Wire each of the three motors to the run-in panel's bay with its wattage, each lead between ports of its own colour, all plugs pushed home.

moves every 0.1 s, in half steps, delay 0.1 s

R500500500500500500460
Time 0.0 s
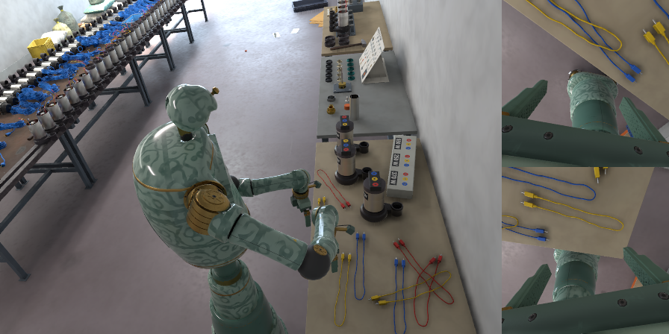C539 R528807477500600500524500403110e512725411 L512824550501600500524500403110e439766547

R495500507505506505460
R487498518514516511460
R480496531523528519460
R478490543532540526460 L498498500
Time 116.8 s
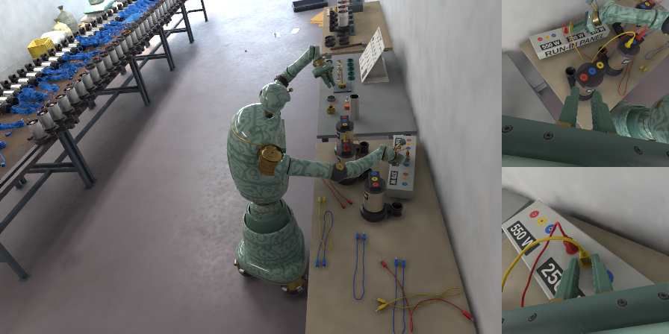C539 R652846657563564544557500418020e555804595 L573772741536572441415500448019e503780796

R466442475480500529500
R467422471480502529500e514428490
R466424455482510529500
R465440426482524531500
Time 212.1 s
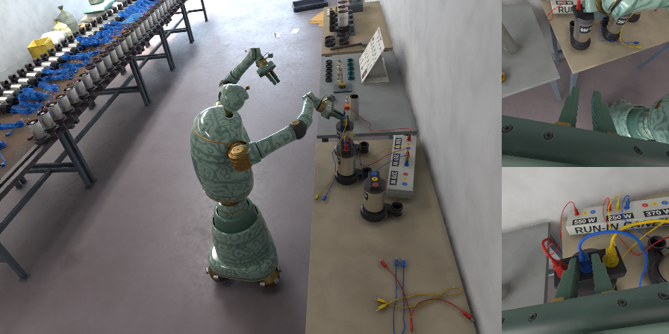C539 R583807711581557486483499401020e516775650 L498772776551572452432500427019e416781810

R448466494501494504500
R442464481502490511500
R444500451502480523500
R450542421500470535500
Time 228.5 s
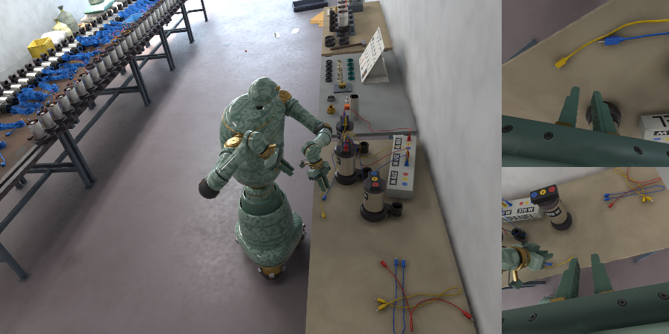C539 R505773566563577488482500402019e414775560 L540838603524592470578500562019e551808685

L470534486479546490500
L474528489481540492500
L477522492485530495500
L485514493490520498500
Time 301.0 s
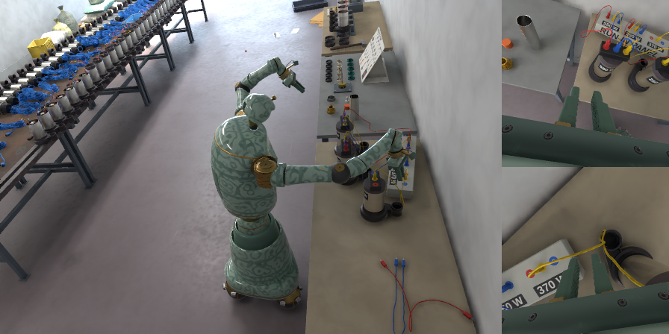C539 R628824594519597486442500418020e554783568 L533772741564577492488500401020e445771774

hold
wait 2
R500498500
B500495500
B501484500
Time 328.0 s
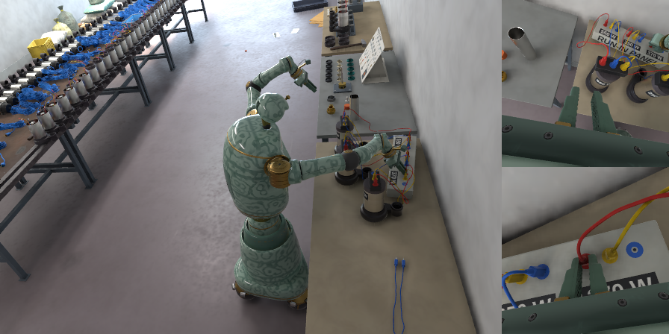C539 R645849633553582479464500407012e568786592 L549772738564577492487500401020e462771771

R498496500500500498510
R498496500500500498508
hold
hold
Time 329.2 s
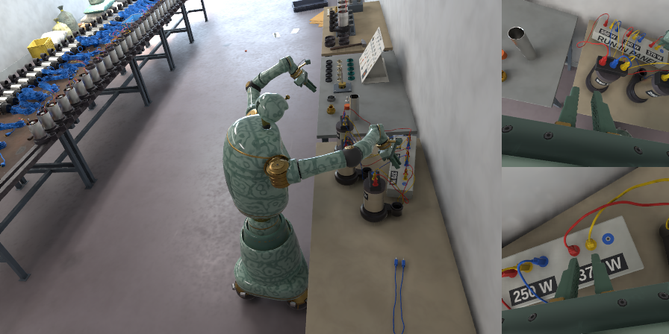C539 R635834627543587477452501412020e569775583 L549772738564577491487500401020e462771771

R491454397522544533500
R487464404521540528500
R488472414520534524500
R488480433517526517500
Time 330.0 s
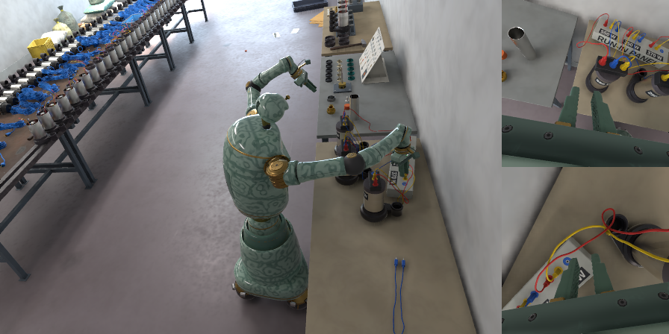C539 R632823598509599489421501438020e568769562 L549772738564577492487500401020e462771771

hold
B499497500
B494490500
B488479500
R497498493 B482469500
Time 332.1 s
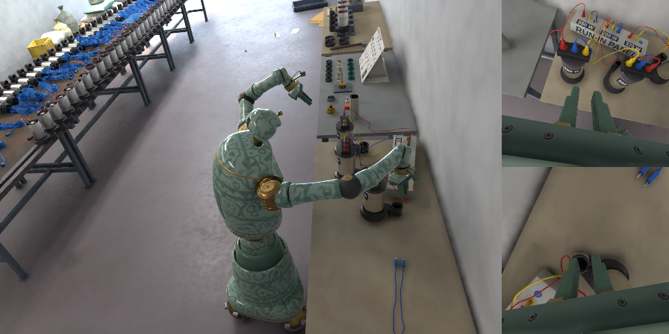C539 R621823564508599490420500440020e557769527 L539772705564577491487500401020e452771738

R463536428524530515500
R457544415530536516500
R456546406534540514500
R455548402536542513500
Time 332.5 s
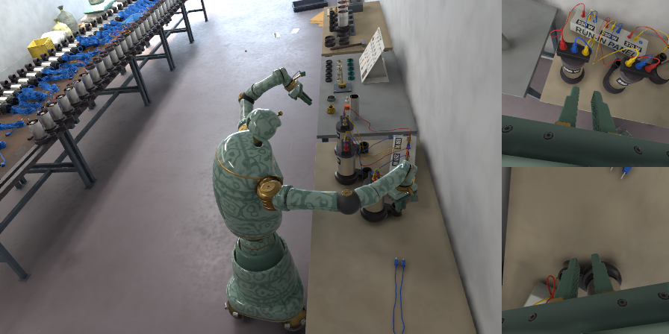C539 R614831549498600507409501459020e552774509 L539772705564577491487500401020e452771738

R455546402537542511500
R457546402535542507500
R459546403536542505500
R461546403536542501500
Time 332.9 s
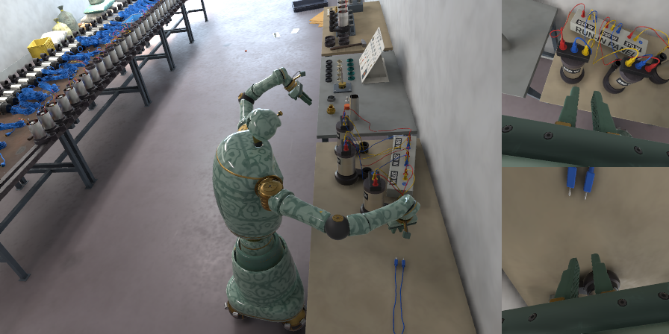C539 R605841528497594534401501489020e537782488 L539772705564577491487500401020e452771738

R465542406537540497500
R467538413533536496500
R472532423527532495500
R480524443519524495500
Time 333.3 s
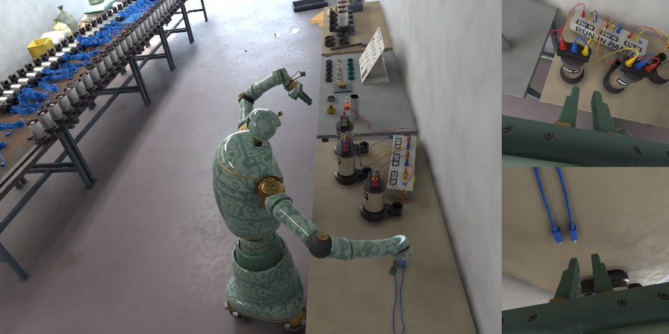C539 R597851508511582557402500519020e521787475 L539772705564577491487500401020e452771738

R487516461513516496500
R493508480507508497500
hold
hold
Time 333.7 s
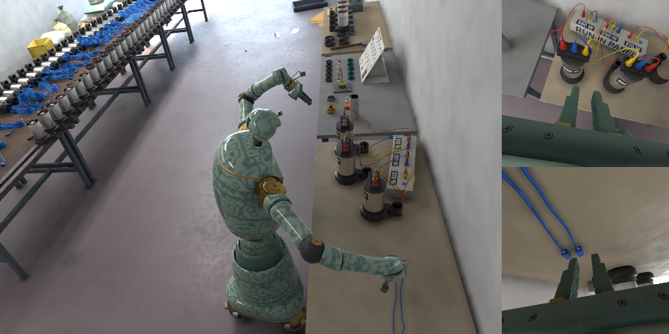C539 R594855499522574563405500532020e515787472 L539772705564577491487500401020e452771738

hold
R508508514502498500500
R518516526504498499500
R526524537506498499500
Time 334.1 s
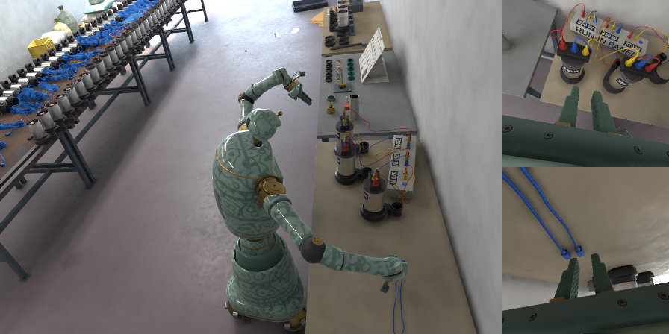C539 R596856501521573565405500532020e517789473 L539772705564577491487500401020e452771738

R529528540506498499500
R524530535504498499500
R516530525
R507524518500500498500
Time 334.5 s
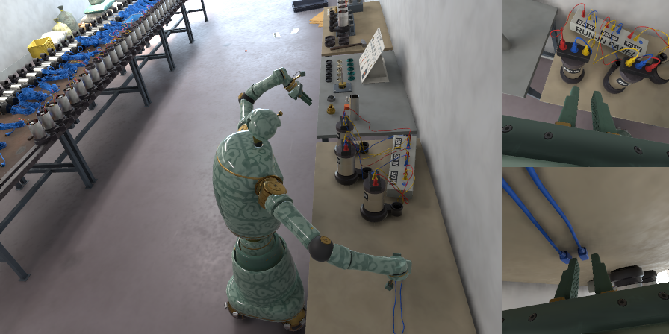C539 R600862508521571567405499530020e523793477 L539772705564577491487500401020e452771738

R504518511e503518507
R501510506e500516502
hold
R500504502500500500480
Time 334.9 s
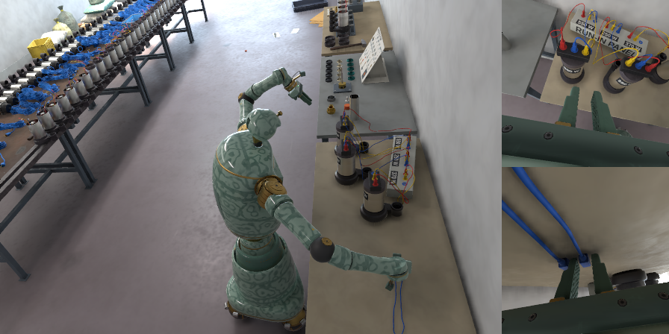C539 R601865510522571567405500531020e524796478 L539772705564577491487500401020e452771738

hold
R500504500
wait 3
R500482502
R499460504498498502500
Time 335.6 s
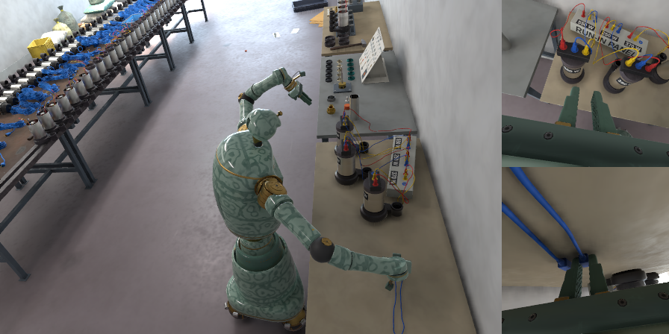C539 R601865510521571567405500530012e523796478 L539772705564577491487500401020e452771738

R491436517489490504500
R479426535479482504500
R470430551470474507500
R466436561464466508500
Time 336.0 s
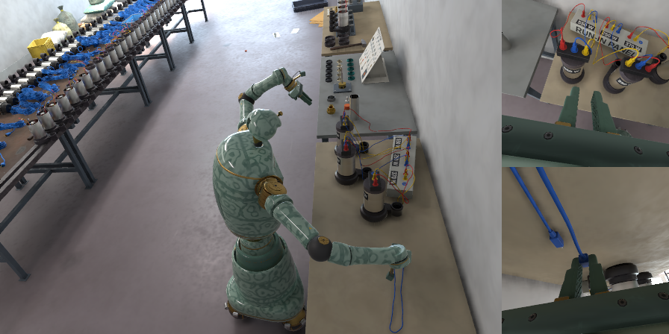C539 R599853514516577562403501524012e521790476 L539772705564577492487500401020e452771738

R468438565460462505500
R468436565459462502500
R468434563459462501500
R471430566462460497500
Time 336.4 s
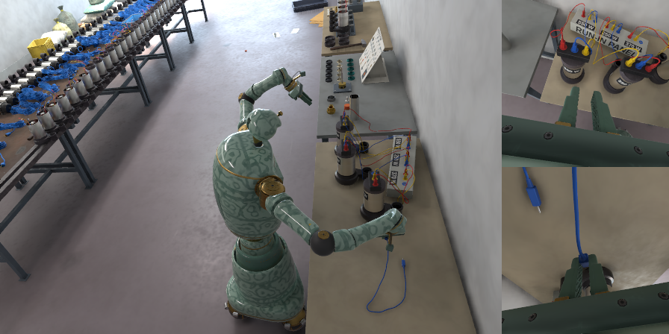C539 R592840527500592540400501498012e525785478 L539772705564577492487500401020e452771738

R473430566465458493500
R473430566465456491500
R476428565465456489500
R480428565468458488500
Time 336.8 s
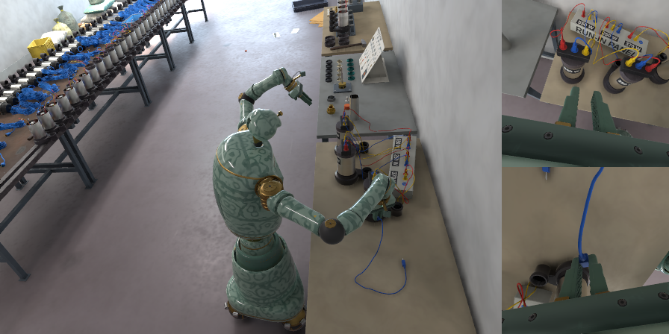C539 R587825541497599512405501468012e535778485 L539772705564577492487500401020e452771738

R484430566468458484500
R486432566471458482500e533424563
R489432567473458479500e522418565
R493434568476458477500e515422564
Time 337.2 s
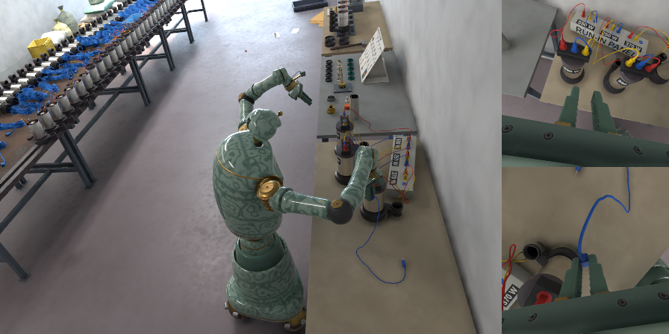C539 R583810555508599489421500439012e544765498 L539772705564577492487500401020e452771738

R499438571477458473500e512434565
R505444570479458472500
R513446574479458470500
R521452575484458468500
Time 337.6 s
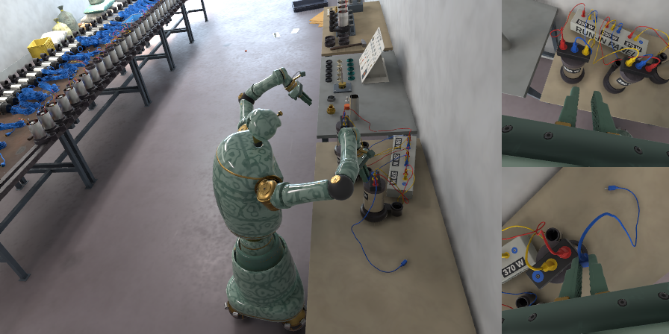C539 R583797570533592478444500417012e547751512 L539772705563577491487500401020e452771738

R530458579486458467500
R539468576488460467500
R540488567491466470500e527538542
R536512547496474477500
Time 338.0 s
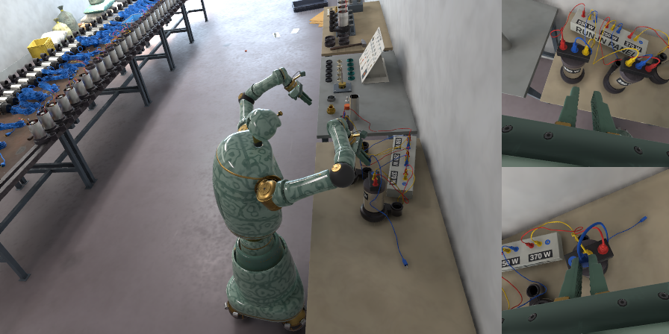C539 R589788587559578482471499404012e551749525 L539772705564577492487500401020e452771738

R530536524499486486500
R522552504
R515554497
R511542496
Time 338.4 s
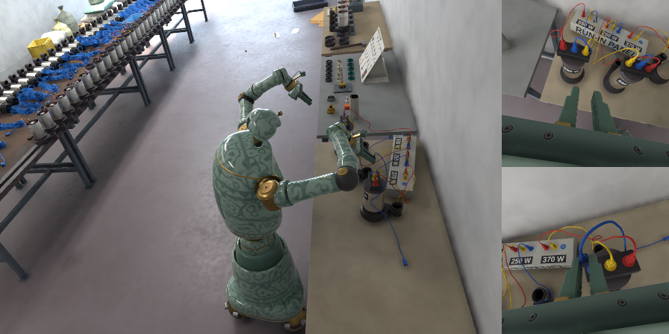C539 R596794594570571488483500401012e555759528 L539772705564577491487500401020e452771738

R507522497
hold
R498500500
hold
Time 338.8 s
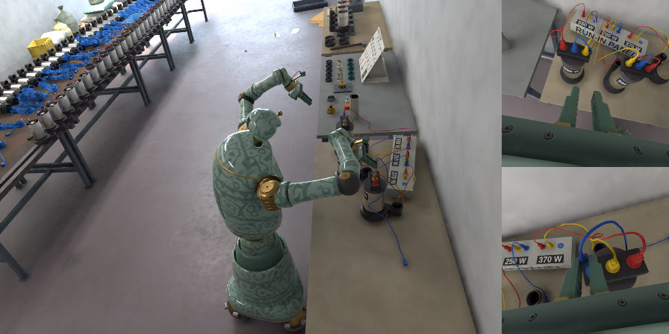C539 R597800593570571488483500402012e556763528 L539772705564577491487500401020e452771738

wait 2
R493510497
R487520494
R489520494
R494516497
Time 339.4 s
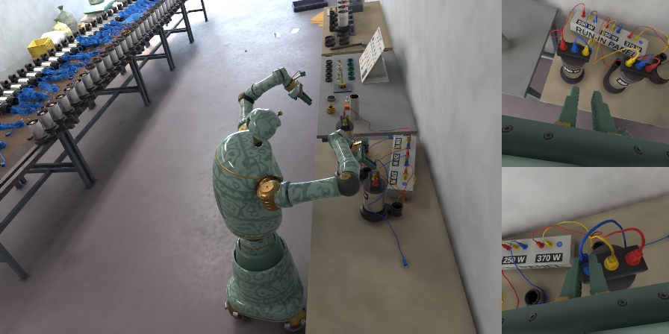C539 R596803593570571488483500401012e556765527 L539772705564577491487500401020e452771738

R498514500
R498512500
R498506500
hold
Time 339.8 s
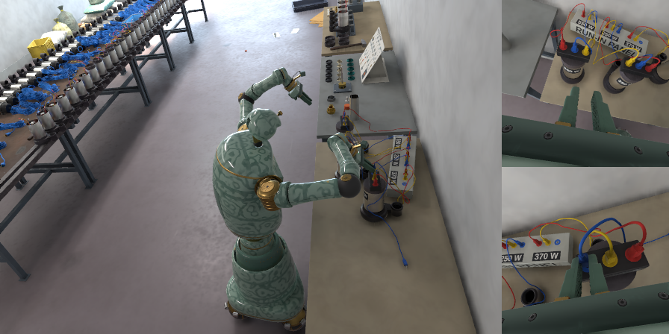C539 R596805593570571488483500402012e556766527 L539772705564577491487500401020e452771738

hold
R500508500
R500514498499500504500
R500520498
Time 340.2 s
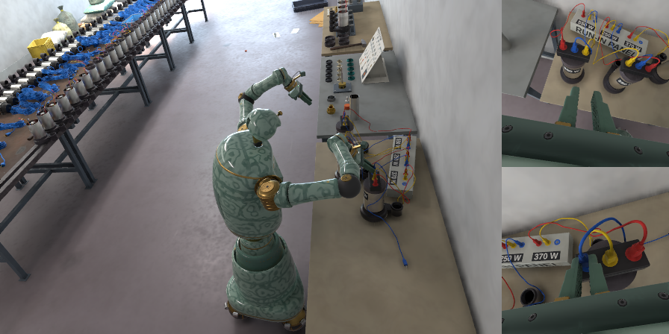C539 R596806593570571488483500402012e556766527 L539772705564577491487500401020e452771738

R500522498501500504500
R502524498
R502520498501500506500
R502520498
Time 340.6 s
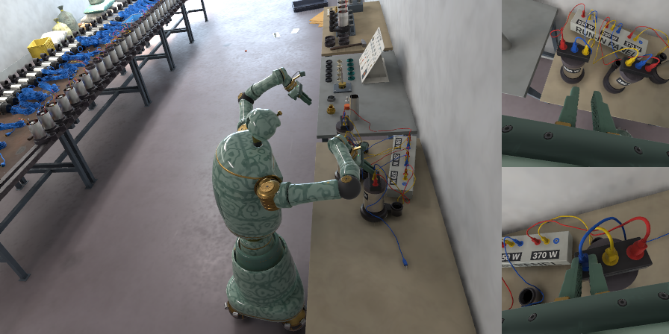C539 R596808593570571488483500401012e557768526 L539772705564577491487500401020e452771738

hold
R500514498499500504500
R498506498500500502500
R498502500
R498498500500500500500
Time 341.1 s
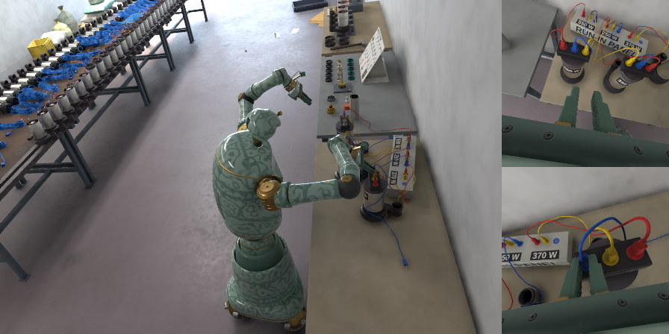C539 R596808593570571488483500401012e557767527 L539772705563577491487500401020e452771738

hold
hold
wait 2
R498498500500500500510
R496498499500500500508
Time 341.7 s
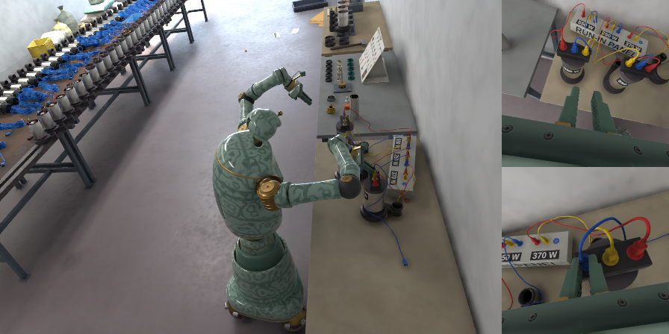C539 R596808593570571488483500401012e557767527 L539772705564577491487500401020e452771738

hold
hold
R490494500
R473484503
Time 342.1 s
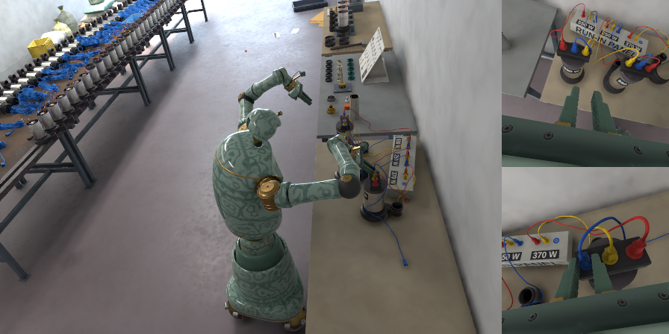C539 R595807593570571488483500401020e557767527 L539772705564577491487500401020e452771738

R455470504500496502500e494472499
R445456500501492506500e490466490
R448464484501482516500
R454494465503470527500
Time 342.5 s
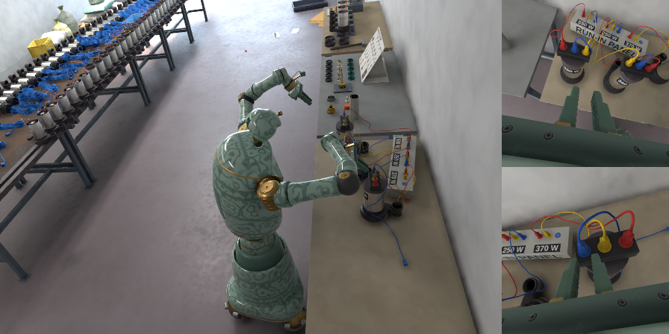C539 R587802593569572490486500401020e555761526 L539772705564577491487500401020e452771738

R462522452502462535500
R469536445497458538500
R476540445495456538500
R482544444493456535500
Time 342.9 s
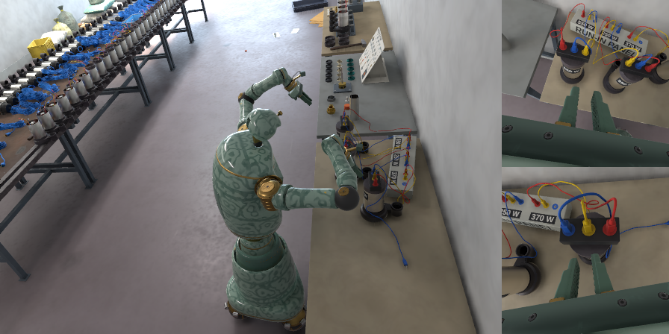C539 R578804584551586506512500401020e551768509 L539772705564577491487500401020e451771738

R489548441490456533500
R497552438486456530500
R506554434484456530500
R513556429482456529500e484536477
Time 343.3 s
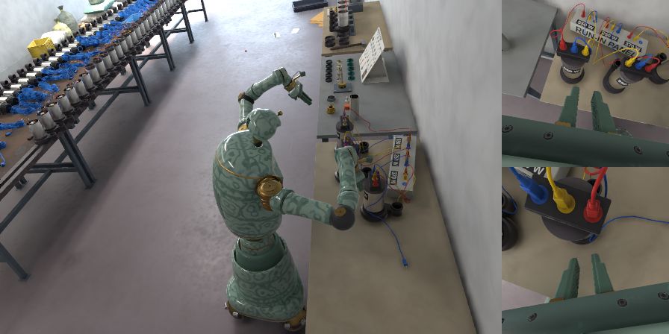C539 R576814572525596512544500410020e545778497 L539772705564577491487500401020e451771738

R522556425479456527500
R531558422477454524500
R539558420476454522500
R544560417474454520500
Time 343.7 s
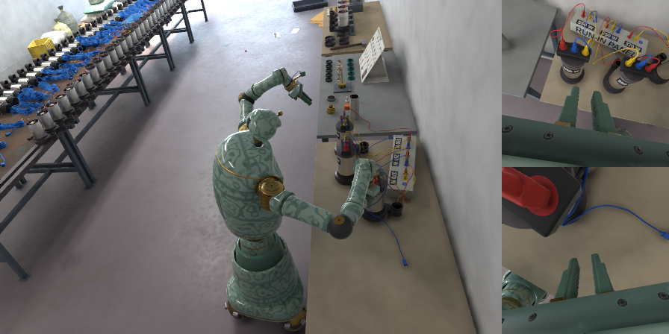C539 R581827556502600503571501430020e542785493 L539772705564577491487500401020e452771738

R553560414472454517500
R557560415469454515500
R560558418468456510500
R561556422468456508500
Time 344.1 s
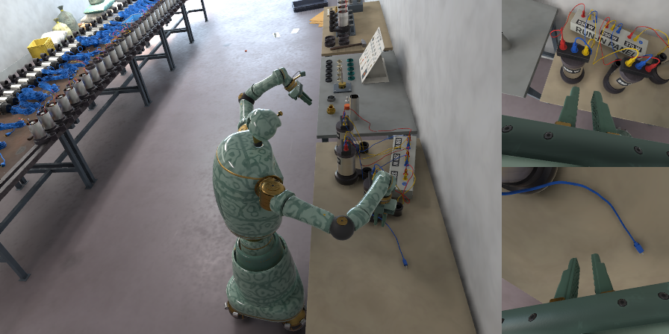C539 R592840538490598482590501457020e545790497 L539772705564577491487500401020e452771738

R558552431468458506500
R551546442471462503500
R541534455476468500500e502540523
R530524469482476499500
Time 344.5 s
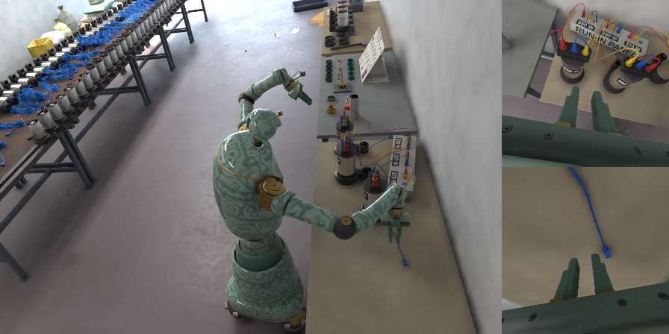C539 R605853521494590457599502489020e547800505 L539772705564577491487500401020e452771738

R520514481488486498500
hold
hold
hold
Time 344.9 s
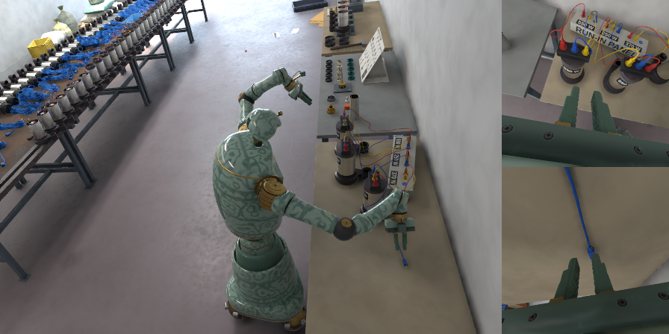C539 R608855518498587450600501498020e548803507 L539772705564577491487500401020e452771738

hold
R504506491490498498500
R506512479480498498500
R507518471474498499500
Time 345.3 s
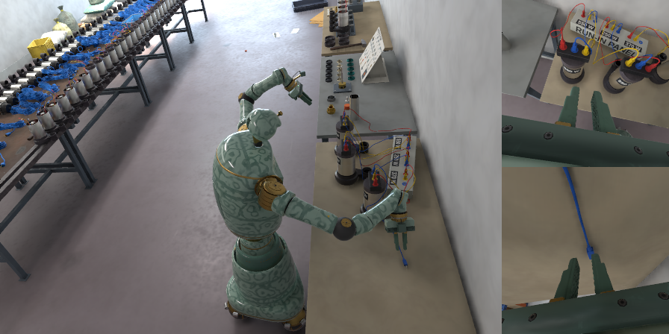C539 R608856517499585448600500498020e548803507 L539772705564577491487500401020e452771738

R508522469472498499500
R506526469476498500500
R503528472482498499500
R502524478488498498500
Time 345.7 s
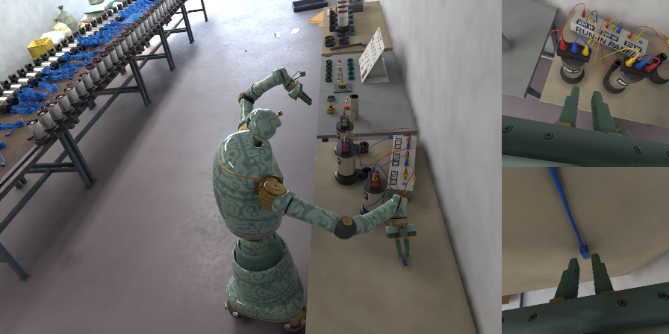C539 R610862510500573432600500499020e548807512 L539772705564577491487500401020e452771738

R500520488
R499512494
hold
hold
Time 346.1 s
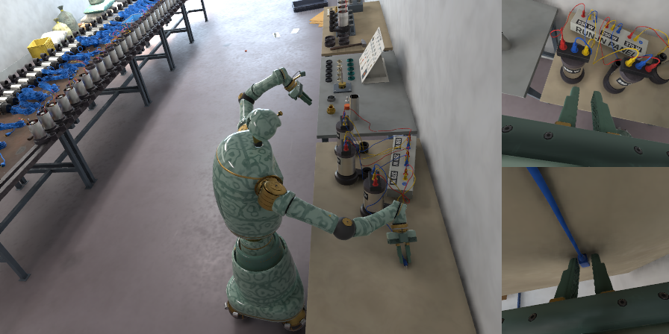C539 R610865507501570429600499500020e548809513 L539772705564577491487500401020e452771738

hold
R500502500500500500480
hold
hold
R500502498
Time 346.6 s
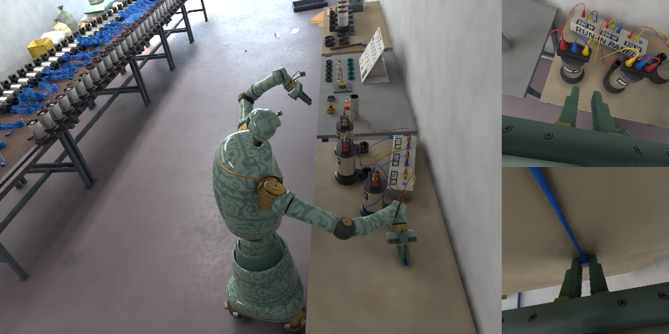C539 R610865507501570429600499500012e548809513 L539772705564577491487500401020e452771738

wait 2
R500480498
R500458500504502501500
R502434509512504500500
R507420518523510498500
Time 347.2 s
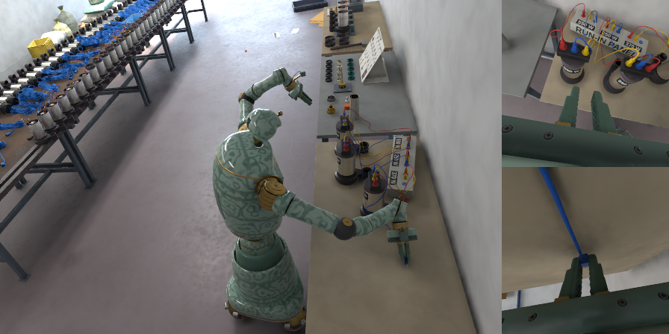C539 R610861507500571430600499500012e548807511 L539772705563577491487500401020e452771738

R511416527535516498500
R516416534545518498500
R519416538550520495500
R521416541548522493500
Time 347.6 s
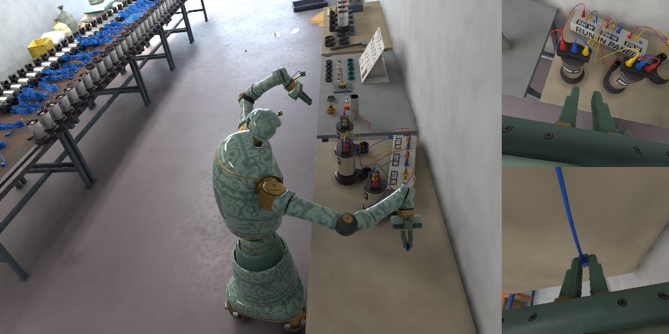C539 R614841514495588453599499488012e551795509 L539772705564577491487500401020e452771738

R521416542549522491500
R522412545547524488500
R522410547545524486500
R523410549544526484500
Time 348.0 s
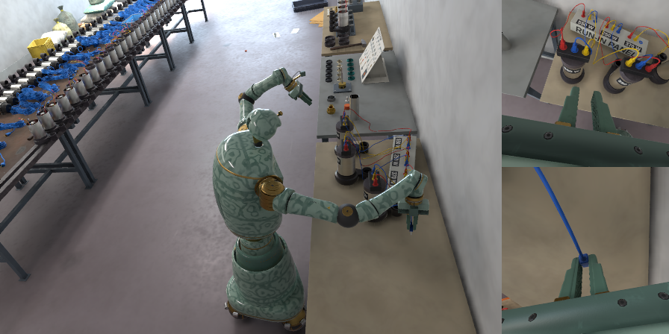C539 R618825522496599484596499473012e552787510 L539772705564577491487500401020e452771738

R525408549542528481500
R525410549540528481500
R524418545534528482500
R519430538527524485500
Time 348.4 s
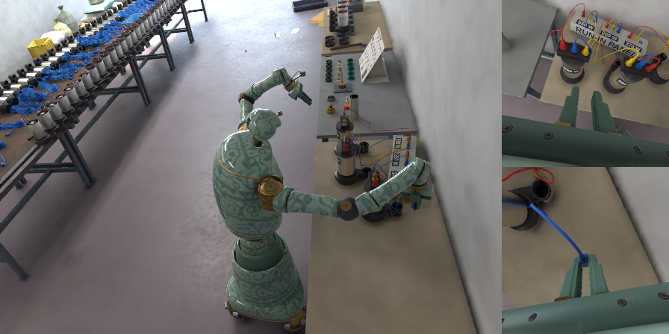C539 R623805533509598515589499454012e553778510 L539772705564577491487500401020e452771738

R515448527521518488500
R511462518514512490500
R504480509507506493500
hold
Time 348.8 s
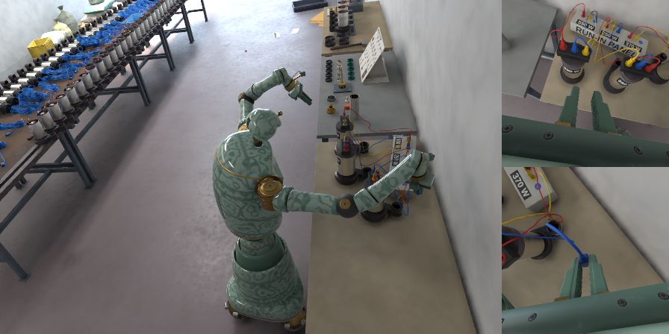C539 R627793539521594528581500441012e552775510 L539772705564577491487500401020e452771738

hold
R500500500
hold
hold
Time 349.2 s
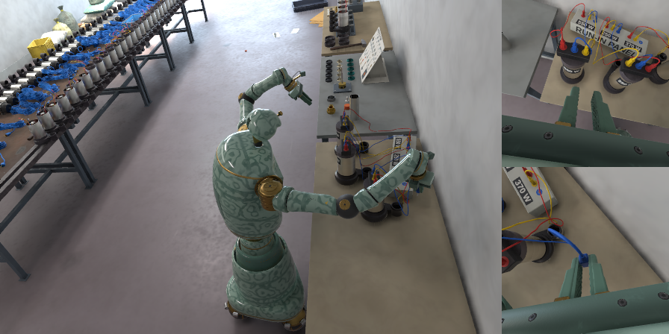C539 R627793540523593529580499440012e552775510 L539772705564577491487500401020e452771738

B500502500
B500509500
B500519500
B500531500
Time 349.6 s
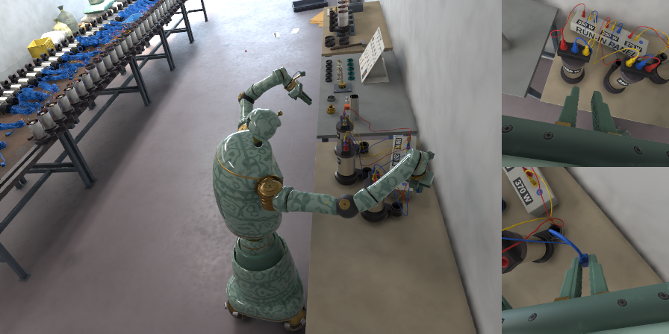C539 R627793540523593529580499441012e552775511 L539772706563577492487500401020e451771739

B500541500
B500548500
R498498502 B500553500
B500555500
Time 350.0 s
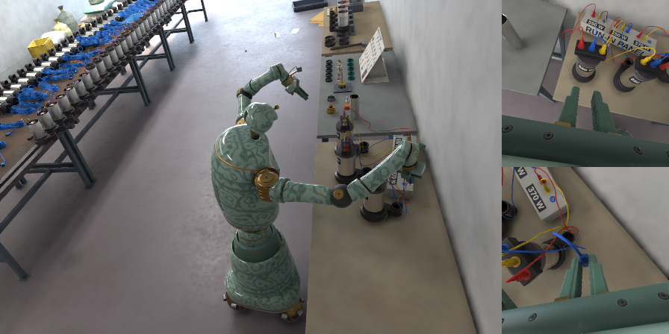C539 R623793557523593529580499441012e548775527 L535772722564577492487500401020e448771756

B499555500
B499552500
B500547500
B500539500
